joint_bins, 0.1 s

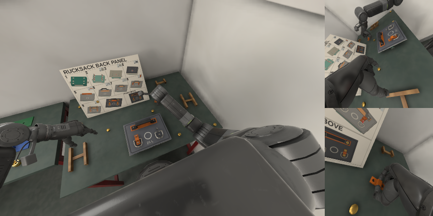R joints 22 13 -26 97 -8 -87 51, 506 -190 864, 0 0 -100, 89 -45 0, 6, tips 18 31 106, 18 61 108, 7 43 65, -10 41 57, -21 41 53. L joints 16 52 -16 114 82 -81 -43, 362 243 958, 0 0 -100, -27 96 0, 55, tips 15 1 125, 15 -94 126, 6 -44 74, -10 -40 66, -21 -39 59. Torso joints 384. Base. Head -23 55. Camera 58 -27 1465, 53 -22 -82, -39 -92 0

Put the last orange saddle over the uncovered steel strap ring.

129 132 129 142 137 121 116 0 128 128 128 128 128 128 128 129 127 127 129 128 128 129 127 128 128 128 128 128 128 128 146 128 128 128 128 128 128 128 128 128 128 128 128 128 128 128 128 128 128 128 128 128
